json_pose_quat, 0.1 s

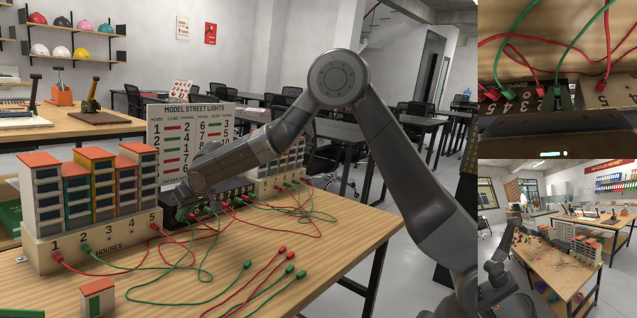R 747 133 51, 50 0 -87, 0 100 0, 12. Base. Camera 50 663 466, 66 -71 -26, -71 -70 8
{"arm": {"position": [0.747, 0.133, 0.051], "rotation": [0.256, -0.002, 0.967, 0.000], "gripper": 0.012}, "base": [0.000, 0.000, 0.000]}

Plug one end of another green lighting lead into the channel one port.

{"arm": {"position": [0.746, 0.134, 0.050], "rotation": [0.268, -0.002, 0.963, 0.000], "gripper": 0.022}, "base": [0.001, 0.000, -0.001]}
